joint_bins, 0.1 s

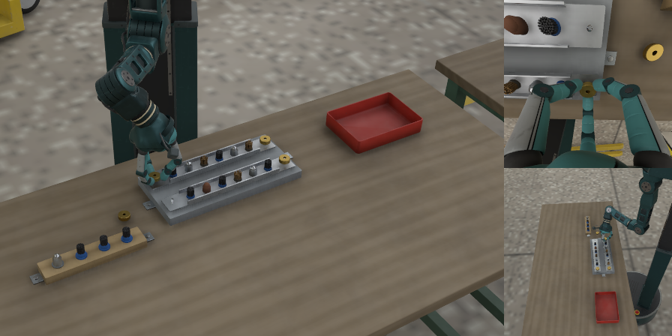R joints 14 -7 109 41 -107 89, 334 8 45, 0 0 -100, -3 -100 0, 20, tips 0 -18 152, 15 9 152, -16 9 152. Torso joints 813. Base. Camera 1784 60 1229, -77 9 -63, 8 100 4

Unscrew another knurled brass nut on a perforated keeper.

128 122 134 126 149 153 36 128 128 128 128 128 128 127 129 128 128 128 128 128
